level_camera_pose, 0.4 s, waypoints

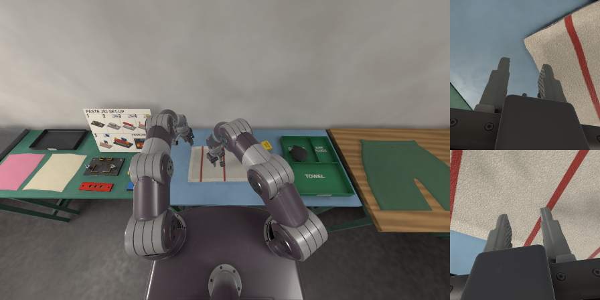R -48 804 456, 2 100 4, 80 -5 60, 38. L -236 780 595, 0 99 15, 81 8 -59, 38. Base. Head 0 56. Camera 877, 0 83 56, 100 0 0
R488701364502600504580495560038 L441695399500599515581508441038 B500500500 E500500

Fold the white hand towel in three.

R457702346500600501598500518038 L438693398499599517599504485038
